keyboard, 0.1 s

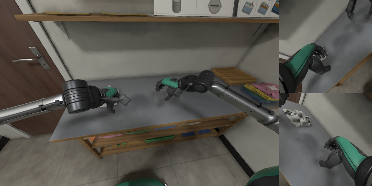R 134 352 376, -12 98 18, -54 -22 81, 53, tips 15 13 124, 21 80 125, 4 82 125, -13 83 122, -28 86 109. L -106 337 274, 4 99 10, -10 11 -99, 39, tips 15 -20 124, 21 -74 126, 4 -74 125, -12 -74 122, -28 -76 109. Base. Head -9 34. Camera 1281, 1 68 74, 100 -2 0

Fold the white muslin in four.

R> a17 f2 k1 x3 thumb 0 4 -1 index 0 -1 -1 little 0 -2 0 L> a13 f4 w3
